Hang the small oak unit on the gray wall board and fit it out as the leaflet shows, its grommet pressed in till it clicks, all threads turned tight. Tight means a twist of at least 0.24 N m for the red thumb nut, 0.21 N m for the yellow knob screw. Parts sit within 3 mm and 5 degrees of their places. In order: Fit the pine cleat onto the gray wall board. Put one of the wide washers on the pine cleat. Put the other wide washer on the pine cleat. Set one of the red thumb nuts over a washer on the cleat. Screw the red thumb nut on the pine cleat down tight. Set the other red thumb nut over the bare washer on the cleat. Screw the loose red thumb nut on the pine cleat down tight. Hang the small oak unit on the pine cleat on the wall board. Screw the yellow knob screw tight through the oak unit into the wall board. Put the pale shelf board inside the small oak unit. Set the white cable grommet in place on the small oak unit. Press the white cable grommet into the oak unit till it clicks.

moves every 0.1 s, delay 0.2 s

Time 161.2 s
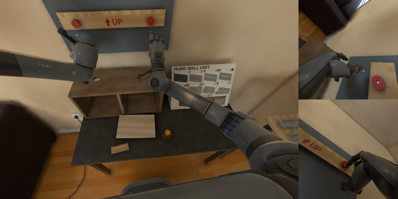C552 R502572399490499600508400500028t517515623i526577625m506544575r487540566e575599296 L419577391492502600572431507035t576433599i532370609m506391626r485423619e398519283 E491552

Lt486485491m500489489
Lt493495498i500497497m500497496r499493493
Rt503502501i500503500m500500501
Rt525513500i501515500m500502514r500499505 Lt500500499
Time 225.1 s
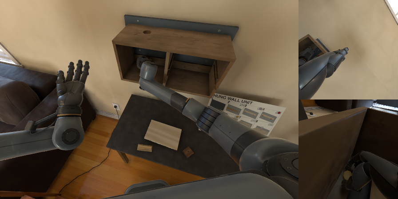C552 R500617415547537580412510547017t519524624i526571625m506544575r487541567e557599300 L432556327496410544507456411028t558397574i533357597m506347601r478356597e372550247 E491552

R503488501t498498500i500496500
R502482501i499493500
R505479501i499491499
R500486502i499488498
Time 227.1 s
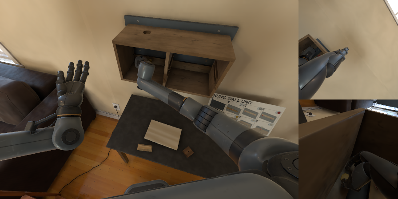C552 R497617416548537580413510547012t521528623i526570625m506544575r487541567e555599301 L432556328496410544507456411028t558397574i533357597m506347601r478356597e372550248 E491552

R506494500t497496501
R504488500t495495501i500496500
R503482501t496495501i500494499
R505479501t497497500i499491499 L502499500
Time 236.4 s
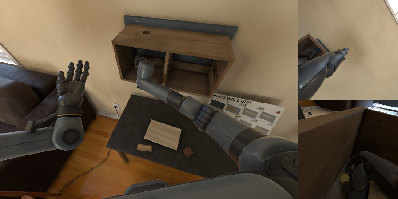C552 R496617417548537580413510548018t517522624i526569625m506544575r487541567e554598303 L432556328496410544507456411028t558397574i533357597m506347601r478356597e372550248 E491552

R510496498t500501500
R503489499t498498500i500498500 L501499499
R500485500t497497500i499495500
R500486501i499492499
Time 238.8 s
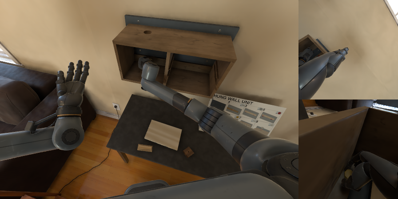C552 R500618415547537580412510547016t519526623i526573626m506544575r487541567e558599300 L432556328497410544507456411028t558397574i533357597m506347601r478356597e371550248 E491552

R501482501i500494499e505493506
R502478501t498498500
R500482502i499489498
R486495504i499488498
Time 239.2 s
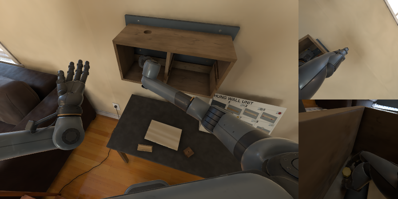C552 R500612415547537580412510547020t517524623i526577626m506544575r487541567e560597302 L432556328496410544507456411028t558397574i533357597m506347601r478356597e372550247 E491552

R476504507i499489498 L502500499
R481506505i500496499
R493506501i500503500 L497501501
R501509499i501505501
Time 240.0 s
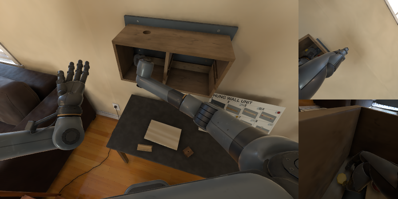C552 R493615418548536580413510548020t512520623i526569625m506544575r487541567e551596304 L432555328497410544508456410028t558397574i533357597m506347601r478356597e371550249 E491552

R526503497t505504500 L501500503
R520500499 L503499501
R507494499t499499500
R502488500t498498500
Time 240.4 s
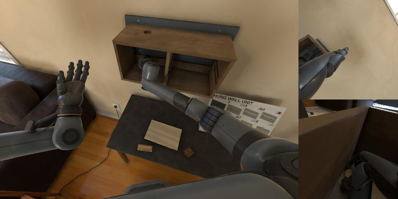C552 R500618415547537580412510547017t520525624i526573625m506544575r487541567e558598301 L432556328497410544507456411028t558397574i533357597m506347601r478356597e371550247 E491552

R500482501t497498500i499494500
R502477501i499492499
R499482501i499489499
R486495504i499487498 L503499498
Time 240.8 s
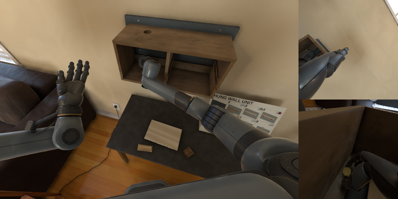C552 R501612415547537580412510547021t517523624i526577626m506544575r487541567e560597302 L432556327496410544507456411028t558397574i533357597m506347601r478356597e372550247 E491552

R476505507i499489498
R481507505i500496499
R493506501i500503501
R501509499i500505501
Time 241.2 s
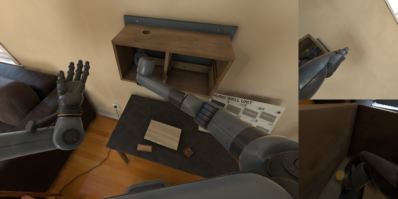C552 R493612418548537580413510548016t516521624i525564624m506544575r487541567e552595304 L432556328496410544507456411028t558397574i533357597m506347601r478356597e371550248 E491552

R504513499t502504500 L501499499
R503515499t504505499i500502500
R505514500t507505500i500501500
R510511500t509506500
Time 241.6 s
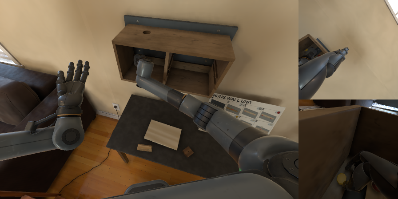C552 R493615418548536580413510548020t511520624i526569625m506544575r487541567e551596305 L432555328497410544508456410028t558397574i533357597m506347601r478356597e371550249 E491552

R513503501 L500501504
R511501501t504503500
hold
Rt500498500
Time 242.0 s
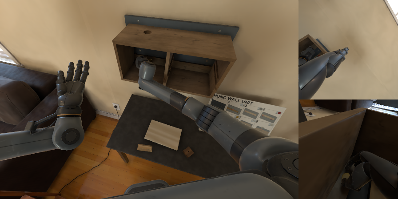C552 R496617416548537580413510547013t519527623i526569625m506544575r487541567e555598302 L432556328496410544507456411028t558397574i533357597m506347601r478356597e372550248 E491552

Rt499497500
R502501502499500498500t498493500i500503500
R502500502497502493500t497492501 L501500500
R501499502497503489500t497493501
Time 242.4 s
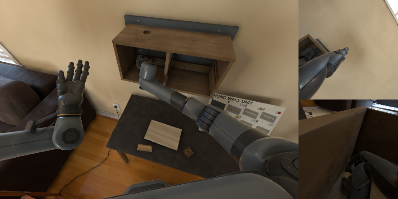C552 R497617416548537580413511548015t520526623i526570625m506544575r487541567e555597303 L432556328496410544507456411028t558397574i533357597m506347601r478356597e372550248 E491552

R499499501496502487500
R498499500496502487500t499500500
R497498499496503487500
R499499499496503489500
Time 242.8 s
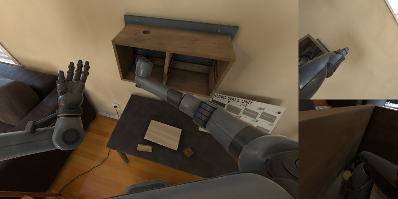C552 R497617417557531576418530550022t517519624i526572625m506544575r487541567e550594305 L432556327496410544507456411028t558397574i533357597m506347601r478356597e371550248 E491552

hold
R500500500
hold
hold
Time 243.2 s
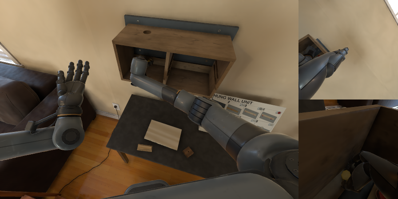C552 R497616417562528573423539551021t517520624i526572625m506544575r487541567e546591307 L432556328496410544507456411028t558397574i533357597m506347601r478356597e371550248 E491552

Rt500505500i500495500
hold
Rt500505500i500495500
Rt500505500i500495500
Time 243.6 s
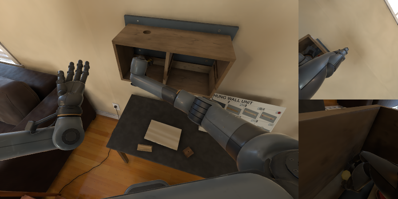C552 R497616417562528573423539551017t517523624i525569625m506544575r487541567e546591307 L432556328496410544507456411028t558397574i533357597m506347601r478356597e371550248 E491552

Rt500499500i500495500
Rt500502499i500497499
Rt501513497i499488496m500500498r500500498
Rt502524493i498479492m500500497r500500497
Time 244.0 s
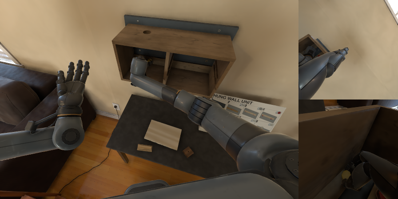C552 R497616417562528573423539551015t517523624i525566625m506544575r487541567e546591307 L432556328496410544507456411028t558397574i533357597m506347601r478356597e371550248 E491552

Rt503530490i498474489
Rt503530489i498473488m500500497r500500497
R501498502501500501500t503527490m500500497r500500497
R503496506502499506500t503525490i498472487m500500497
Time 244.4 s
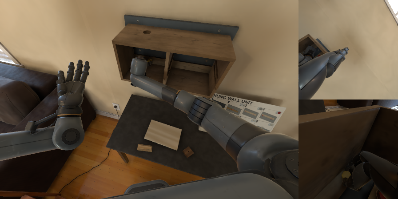C552 R496617416562528573423539551004t518532622i525563624m506544571r487541564e546592307 L432556328496410544507456411028t558397574i533357597m506347601r478356597e371550248 E491552

R504495508503499511500t503526489i498471486m500500497r500500497
R505495508504499513500t503527489m500500497
R505495507504499513500
R505496507504499512500m500500497r500501497
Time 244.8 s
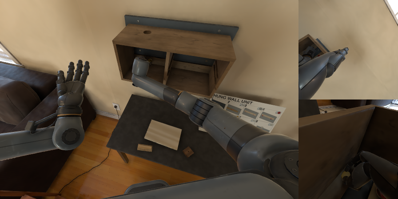C552 R497616417558533574419526552004t518532622i525562624m506544568r487541560e549594306 L432555328496410544507456410028t558397574i533357597m506347601r478356597e372550248 E491552

R506496507504499512500
R506496507504499513500
R506496507504499513500t503527489i498471486m500501498r500501499
R506496507504499513500e511503497
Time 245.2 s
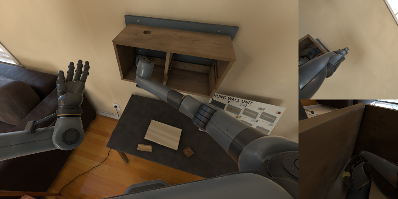C552 R497616417552540576416508553004t517532622i525562624m506544565r487542557e552597303 L432555328496410544507456411028t558397574i533357597m506347601r478356597e372550248 E491552

R506496507504499511500
R506496508503499506500
hold
R506497508
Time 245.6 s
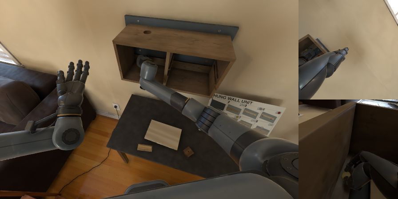C552 R497616417546544577416494553005t516532622i525561624m506545563r486542557e555599302 L432556328496410544507456411028t558397574i533357597m506347601r478356597e372550248 E491552

hold
R501501502500500500500
hold
hold
Rt506529488i498470485
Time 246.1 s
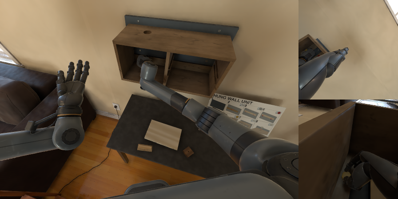C552 R497616416547543577416494554004t515532622i525561624m506545563r486542557e554599301 L432556328496410544507456411028t558397574i533357597m506347601r478356597e372550248 E491552

R500500500500500500500
hold
hold
hold
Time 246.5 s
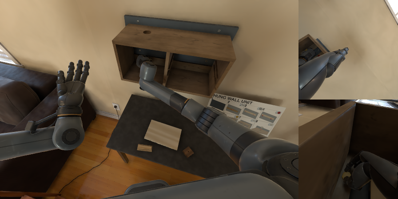C552 R496616416547543577416494555004t515532622i525561625m506545563r486542557e554599301 L432556328496410544507456411028t558397574i533357597m506347601r478356597e371550248 E491552

Rt505524492i498475489
Rt502509498i499490497
Rt500499500i500501500
hold
Rt500498500i500502500
Rt500497500i500502500
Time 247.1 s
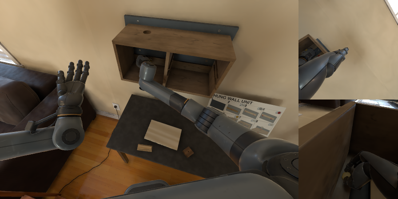C552 R496616416547543577416494554006t515531623i525562625m506545563r486542557e554599301 L432556328496410544507456411028t558397574i533357597m506347601r478356597e371550248 E491552

Rt500494500i500505500m500500501r500500501
Rt501487501i501510500m500499505r500499505
Rt502485501m500498507
Rt502487501i501507500m500498507r500499505
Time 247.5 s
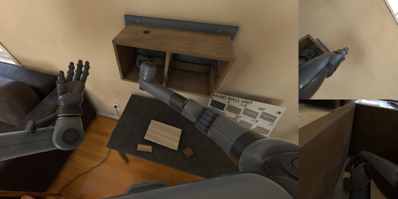C552 R496616416547543577416494554013t515526623i525567625m506545565r487542558e554599301 L432556328496410544507456411028t558397574i533357597m506347601r478356597e371550248 E491552

Rt501497500m500500506r500499505
Rt500502500i500501500m500501505
Rr500499503
Rm500500502
